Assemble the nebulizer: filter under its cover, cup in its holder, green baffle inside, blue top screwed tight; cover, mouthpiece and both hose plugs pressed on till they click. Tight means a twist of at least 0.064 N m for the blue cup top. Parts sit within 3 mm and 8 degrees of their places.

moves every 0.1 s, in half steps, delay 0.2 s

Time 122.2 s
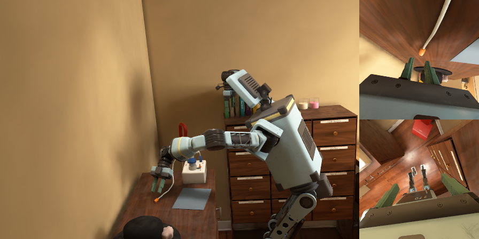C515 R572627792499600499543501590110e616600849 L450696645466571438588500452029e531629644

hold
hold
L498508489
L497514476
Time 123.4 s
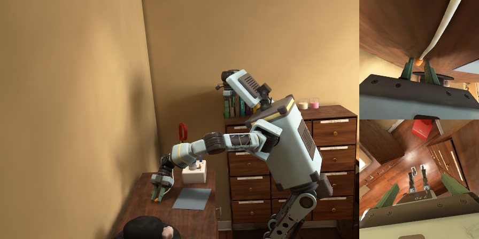C515 R572627792499600499543501590110e616600849 L449704640466570438588500452029e530633643

hold
hold
hold
hold
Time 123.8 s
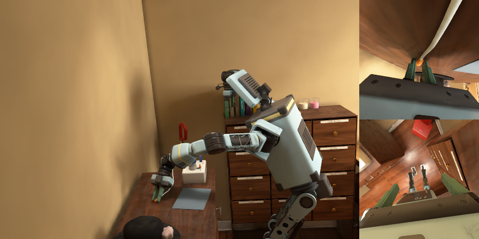C515 R572627792499600499543501590110e616600849 L449704640466570438588500452014e530633643

hold
L500476500
L499452503502496499500
L501436518510482494500
L504430537520464490500
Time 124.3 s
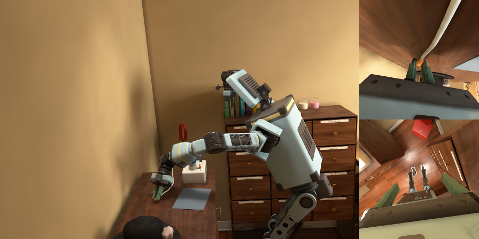C515 R572627792499600499543501590110e616600849 L449699640467571438588500453014e531631643

L505420555527450491500
L507418566533442492500
L508418572535440496500
L512424574536440497500
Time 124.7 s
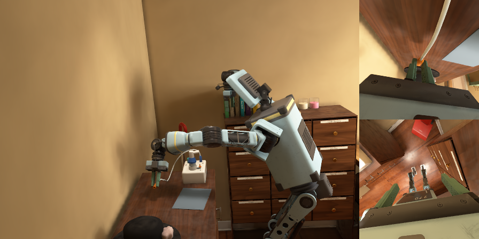C515 R572627792499600499543501590110e616600849 L450682651491584446599501485014e527626656

L520430576537440503500
L530438577535440507500
L540450574535438512500
L546462573534438514500
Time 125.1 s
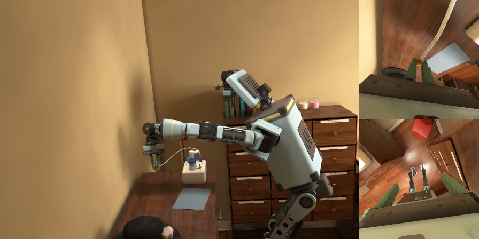C515 R572627792499600499543501590110e616600849 L454667668509595471595501530014e524623668

L550472568532440518500
L554480566528442520500e539486409
L559490563525444522500e541494410
L563496562522444524500e542498419
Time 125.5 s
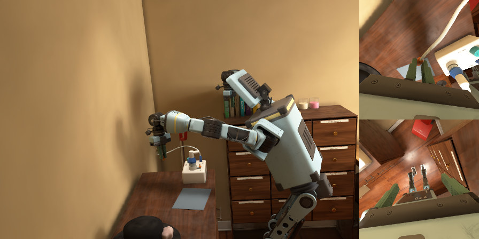C515 R572627792499600499543501590110e616600849 L464660683502600496573501569014e531618653

L567498560518444526500e541502429
L569502557518444529500e537506441
L569504552515442533500e532504453
L565506542509440534500
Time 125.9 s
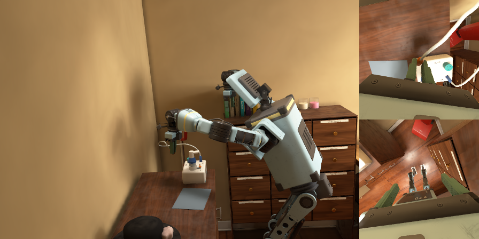C515 R572627792499600499543501590110e616600850 L480660698478597507533501594014e540618637

L565506534506440534500
L575516527503442533500
L586520516499444533500
L590528495494442532500e497464534
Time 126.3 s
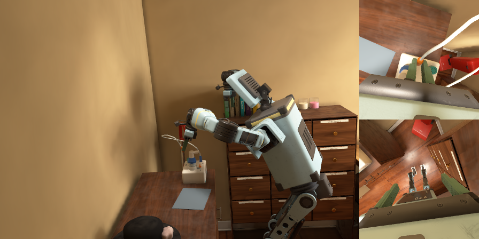C515 R572627792499600499543501590110e616600849 L493661705455589497495501600014e544614634

L586536476491442531500
L572542461488444531500
L550540456488452526500
L512534462494470513500
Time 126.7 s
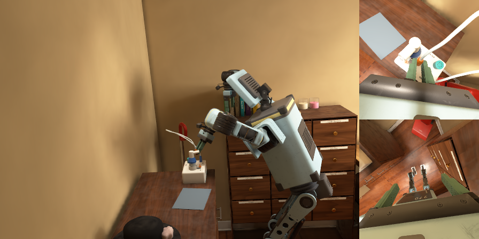C515 R572627792499600499543501590110e616600849 L511668701441575470455500589014e543606643

L486526473
L484514484500498500500
L494504494
hold
